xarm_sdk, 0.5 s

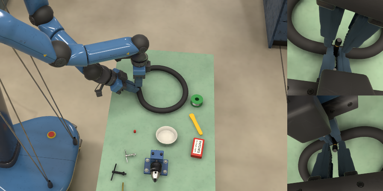R 568 32 70, 0 0 -100, -13 99 0, 15. L 552 27 32, 73 23 -64, 29 -96 0, 8. Base. Camera 702 -1270 1599, -5 63 -78, 99 11 2
right.set_servo_cartesian([568.2, 32.3, 70.5, -179.8, 0.1, -172.6])
right.set_gripper_position(138)
left.set_servo_cartesian([552.0, 26.9, 32.3, 179.9, -50.2, 17.2])
left.set_gripper_position(72)
base.move(0.0, 0.0, 0.0)

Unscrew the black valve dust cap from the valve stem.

right.set_servo_cartesian([568.3, 32.3, 70.1, -180.2, 0.1, -236.1])
left.set_servo_cartesian([552.1, 26.9, 32.3, 179.8, -50.1, 17.2])
left.set_gripper_position(0)
base.move(0.1, -0.1, 0.0)
